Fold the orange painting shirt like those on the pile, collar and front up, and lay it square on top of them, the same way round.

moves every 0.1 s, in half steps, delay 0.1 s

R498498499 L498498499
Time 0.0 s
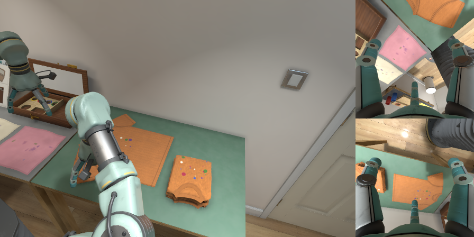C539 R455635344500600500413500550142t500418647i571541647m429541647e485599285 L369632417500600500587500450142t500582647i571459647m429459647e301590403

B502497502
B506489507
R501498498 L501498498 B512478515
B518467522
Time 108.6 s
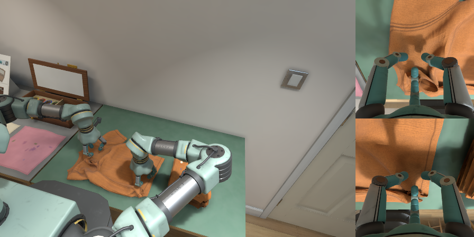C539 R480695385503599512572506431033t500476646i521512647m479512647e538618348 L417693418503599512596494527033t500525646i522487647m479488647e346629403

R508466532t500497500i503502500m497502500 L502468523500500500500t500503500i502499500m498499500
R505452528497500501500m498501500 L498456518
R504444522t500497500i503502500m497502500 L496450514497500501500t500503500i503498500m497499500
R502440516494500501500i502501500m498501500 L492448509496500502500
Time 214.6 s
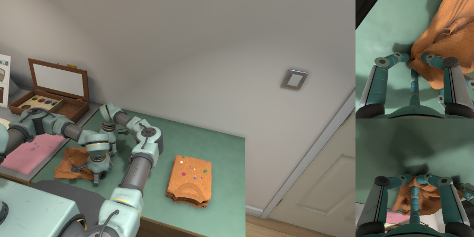C539 R429701420485598489492487401016t500483643i512507642m486508642e487632377 L430700387484598511410481540032t500525646i520489645m478488646e373642403

Rt500500501i498499499m501499500 L498504499t500490497i489506496m513507495
R499506497t500499501i499499500m500500501 Lt500490496i488507495m513507494
Rt500502500i496498498m504497499 Lt500487495i486508493m514508493
R501504496i495497498 Li491505496m509505496
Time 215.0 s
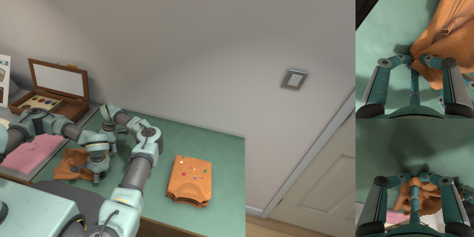C539 R429700421485598489492488401022t500481644i517510645m484510644e487632377 L429700387484598511410481540013t500519644i510494642m489493642e373642403

Rt500503500m504497499 L501504498t500493498i496503498m505503498
Rt500501500 Lt500496499i499501500m502501500
Rt500500501i500500501m501499501 Lt500498501i501499502m499500502
R501506498t500498501i502501501m500500501 Lt500500501i503498502m497499502
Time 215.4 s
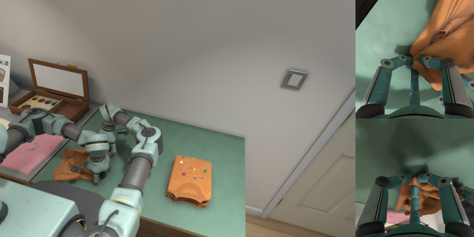C539 R429700420484598489492487401017t500483645i513508644m485509644e487632377 L430700387484598511410481540011t500517644i510494643m489493643e373642403

Rt500502500i498499500m504498499 Lt500496500i499501500m502502500
R501506498t500505498i494496497m507496497 Lt500495499i497502499m504503499
Rt500509496i487493493m513492493 L500504500t500490496i491506495m510506495
Rt500513493i483490489m519489489 Lt500487494i487508492m514508491
Rt500514493i483490489m519488488 Lt500483492i483510489m517510488
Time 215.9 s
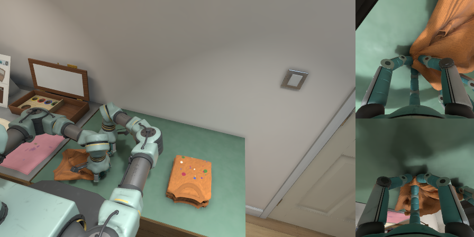C539 R429701420484598489492487401009t500487643i510505642m489507643e486632377 L430700387484598511410481540009t500516644i509495643m491494643e373642403

Rt500513493i483490488m519488488 L501502498t500483492i483510488m517510488
R501504498 Li483510488m518510488
Rt500513493 L501504498t500483491
Ri483491488 Li482510488
R502506497
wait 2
R501504498
L501502498
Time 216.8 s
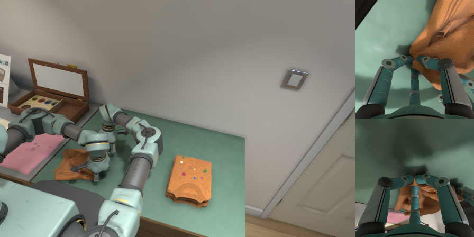C539 R429701420484598489492487401006t500489643i509505642m490507642e487633377 L429700387484598511410481540006t500515644i508496642m491496642e373641403

R501506498
L501504498
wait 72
R499494497 L499496497
R498482496 L497486498
R497470498 L495476497
R494462498i482491488 L493466496
R492454497t500510495i485492491m516490490 L493456493
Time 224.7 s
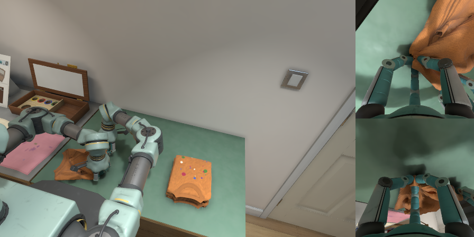C539 R428698420485598488492487401006t500489643i509504642m490506643e486630377 L429698387484598511410481540006t500514644i508495643m492495642e372640404

R491448496t500504499i492496497m509494496 L493450493
R489444498t500502500i495498499m506496498 L492444494
R489440498t500503499i494498498 L492442494
R489436498t500505498i493497497m507495496 L490438493
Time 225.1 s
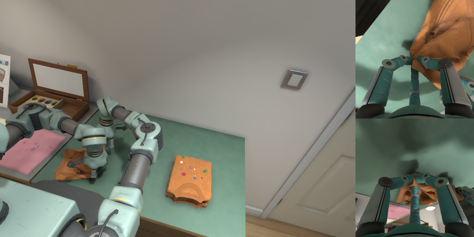C539 R427691420485598489492487401007t500488644i510504644m490506644e485625377 L428690386485598511410482540006t500514644i508495643m492496642e371634404

R489434498m508495496 L490434493
R489430498 L490430493
R489428498 L490428493
R491426496t500506498i492497496 L490426493
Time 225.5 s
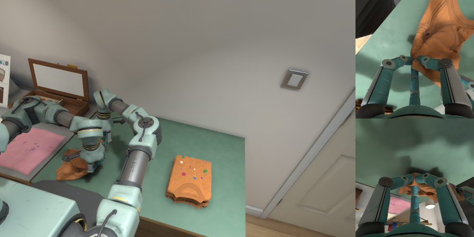C539 R425680420485598489492487401007t500488644i509504644m490506644e484618377 L426680386485598511410482541006t500514644i508495643m492496642e370627405

R491426496 L490426493
R492424494m509494495 L491424496
R491424496i492496496 L491426496
R493426496t500506497 L493424496
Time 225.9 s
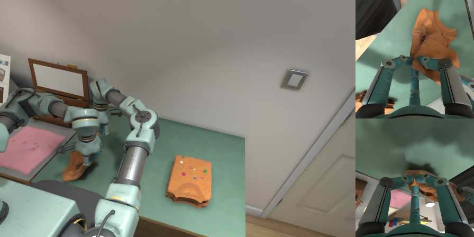C539 R424669420485598489492487401007t500489645i509505644m490507645e482611376 L424669385485598511410482541006t500514644i508495643m492496642e369618404

R493426496 L493426496
R495428497 L493428496
R495430497 L495430497
R496432495 L495432497
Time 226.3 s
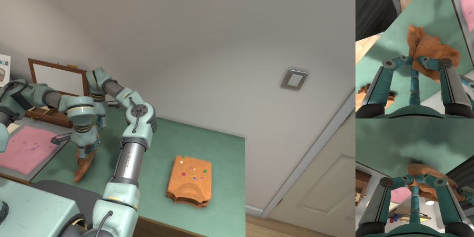C539 R423659420485598489492487401007t500488645i509505644m490507645e480605375 L423659385485598511410482540006t500514644i508495643m492496642e368611403

R496436495 L497434498
R498440496 L498440496
R498444496 L498444496
R499448497 L499448497
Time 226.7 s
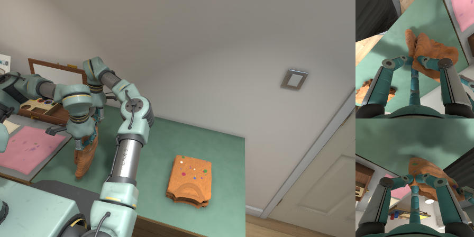C539 R422648420485598489492487401007t500488645i509505644m490507645e476597373 L423648385485598511410482540006t500514644i508495643m492496642e367601401

R501452496 L499454497
R501460496 L499460497
R501466496 L501466496
R501478496
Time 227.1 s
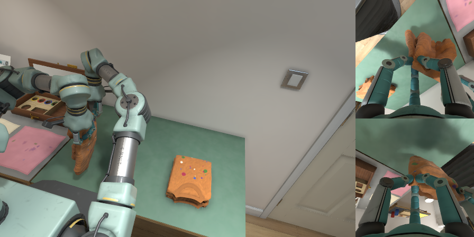C539 R422641420485598489492487401007t500488645i509505644m490507645e474593372 L422641385485598511410482541006t500514644i508495643m492496642e366596399

L502486497
hold
L501496498
hold
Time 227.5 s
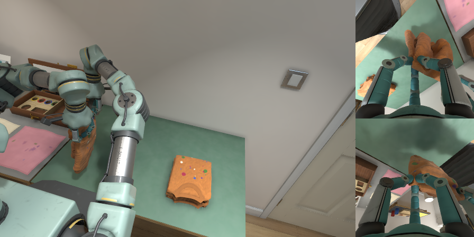C539 R421639420485598489492487401007t500488645i509505644m490507645e473593371 L422639385485598511410482540006t500514644i508495643m492496642e367595399

hold
hold
hold
R502498497
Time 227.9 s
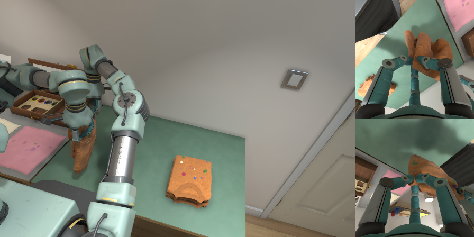C539 R422639420485598489492487401007t500488645i509505644m490507645e473593371 L422639385485598511410482540006t500514644i508495643m492496642e366595399

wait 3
R506498494500506500500 L499498494501504498500
R509498494501510498500 L497496493499508497500
R514496493499514497500 L497496493499514497500
R517496492501518496500 L494496494499518497500
R520494492501520496500 L494496494501520496500
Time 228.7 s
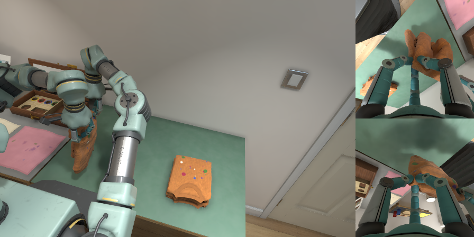C539 R423639419485598489487487402007t500488645i509504644m490507645e476592371 L422639385486598511412483545006t500514644i508495643m492496642e365595399

R522496488501522496500 L493496493499524494500
R525494488499526494500 L493494493499526494500
R526494486499528494500 L491494492499528494500
R526494486499530494500 L492494494499530494500
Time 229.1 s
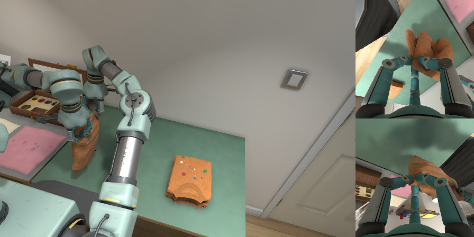C539 R426638418487599491474488404007t500488645i509504644m490507645e480591370 L421638384491599512418485556005t500514644i507495643m491496642e362596399

R529494486497532493500 L492494494497532493500
R530494484497532493500 L491494496497532493500t500483491e472518505
R532494481498534492500 L491494496498534492500e471518504
R533494479498536492500 L489494498498536492500
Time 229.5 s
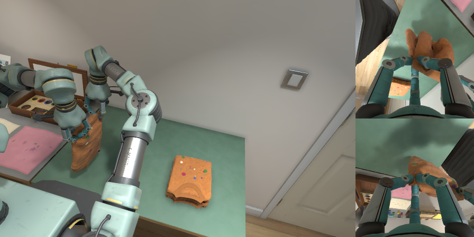C539 R431638416489599492457488410007t500488645i510504644m490507645e485590369 L420638384497599512429489569005t500514644i507495643m491496643e358597399

R533494479496538492500 L489494498496538492500i483511487m519510487
R533494476496540492500e529504496 L491494499496540492500
R533494476496540492500 L490494501496540492500
R534494475496540492500 L491494503496540492500
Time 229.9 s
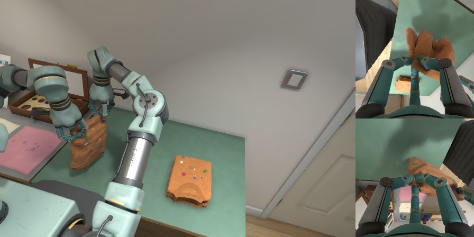C539 R436637413491599492439489422007t500488645i510504644m491507645e490590368 L418637384503599510445494583005t500514644i507495643m491496643e353599399

R533494472494540494500 L492494504493542493500i483511487
R533492472494542494500 L494494506493542493500
R532492471493542493500 L496494507493542493500
R533494469493542493500 L496492507494542494500
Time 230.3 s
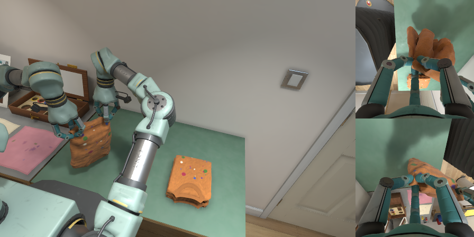C539 R441637410493599491423489438006t500488645i510504644m491507645e496589366 L417637385509599505465499594005t500513644i507495643m491496643e348601399

R531494468492542494500 L497492508494542494500
R529494467492542494500 L498492511493542496500
R528494466492542494500 L499494512492542494500
R525494466491542496500 L501494513492542494500
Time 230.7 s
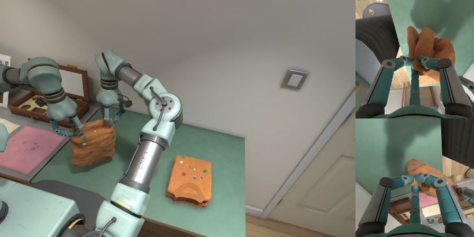C539 R446636405494599488410490458006t500488645i510504644m491507645e501589364 L416636387513599499487503599005t500513644i506495642m491496643e345602399

R525494466492540497500 L502494511491542496500
R522494467492540497500 L502494511492540497500
R521494466492538497500 L504494512492540497500
R521494466492538497500 L507494512492538497500
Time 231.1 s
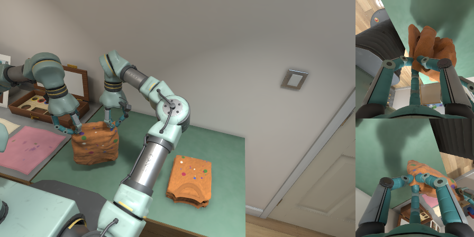C539 R450635400493599485403490480006t500489645i510504644m491507645e506590362 L417635389514599491510508599005t500513644i506495642m491496643e344603399

R518494466491536499500 L507494512492538497500
R517494468491536499500 L507494512494536498500
R514494468491534499500 L508494513493534500500
R513494470493532500500 L509494511493532500500
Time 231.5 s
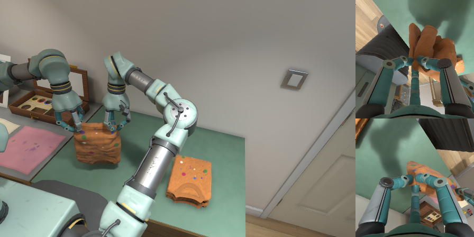C539 R452635395491598482400491500006t500489645i510504644m491507644e511591360 L418635391512598484530512595005t500513644i506495642m491496643e345602399

R512494472493530500500 L511494509493530500500
R511496473493528500500 L509494508496530499500
R509496475493526500500 L509494508496528499500
R507496478494524501500 L507496507496524499500
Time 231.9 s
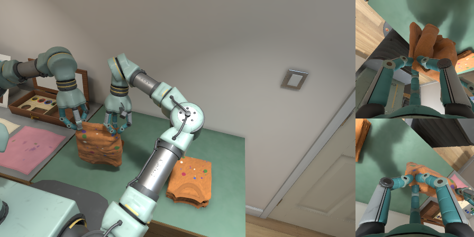C539 R454634391488597480402491517006t500489645i510504644m491507644e515592359 L419634393509597478546515587005t500513644i506495642m491496643e348600399

R506494480494522501500 L508496506494522501500
R505496482497520501500 L507496504496518502500
R504496483497516501500 L507496504497516501500
hold
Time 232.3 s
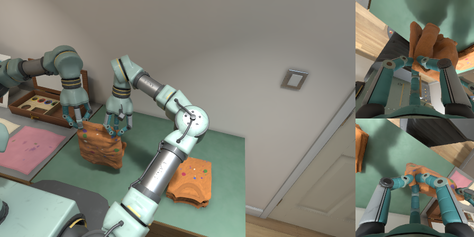C539 R455634388485597479404491528006t500489645i510504644m491507644e517593358 L420634394506597475555518582005t500513644i506495642m491496643e350598399

L503498499500506500500
hold
hold
hold
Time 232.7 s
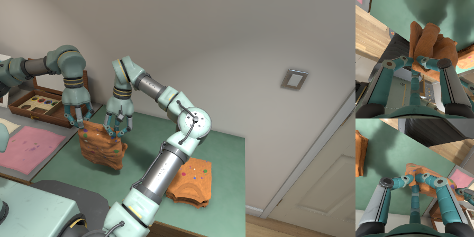C539 R455634387484597479406491532006t500489645i510504644m491507644e518594357 L421634394505596474559518579005t500513644i506495642m491496643e352598399

hold
hold
hold
R498498499
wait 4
R498498492 L498498492
R498498484 L497498486497500501500
R498498477497502501500 L496498478
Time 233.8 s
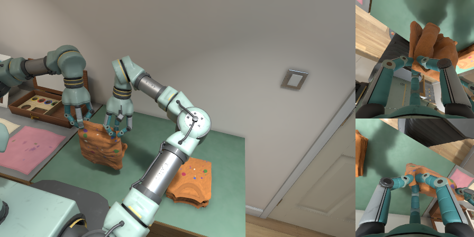C539 R455634387484597479406491532006t500489645i510504644m491507644e518594357 L421634394505596474559518579005t500513644i506495642m491496643e352598399

R499500473 L495498475
R498500470 L494500469497500501500
R497500464497500501500 L493502467
R497500462494500501500 L494502462494500501500
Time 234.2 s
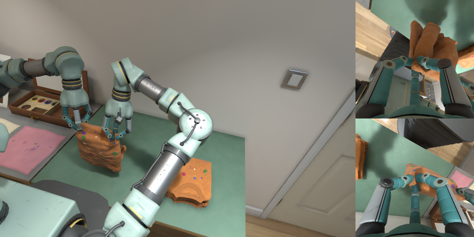C539 R455634383484596478406492533006t500489645i510504644m491507644e520595357 L420634390504596473559520579005t500513644i506495642m491496643e351599399

R496502459 L493502459
R497502457494500501500 L492502458494500501500
R497502455 L491502456494500501500
R497502455494500501500 L491500456
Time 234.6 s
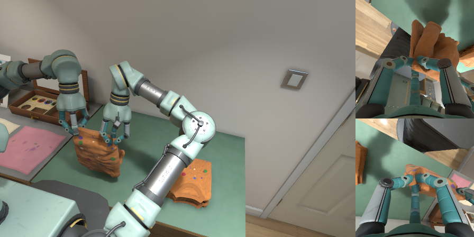C539 R454635378483596476406492533006t500489645i510504644m491507644e522596356 L419635385504595470558522578005t500513644i506495642m491496643e350600399

R497502455494500501500 L491502456494502501500
R498502456494500501500i491496495 L491502456494502501500e501520506
R498502456494500501500 L490502457e503524507
R499502458 L492500458496500502500e506520506
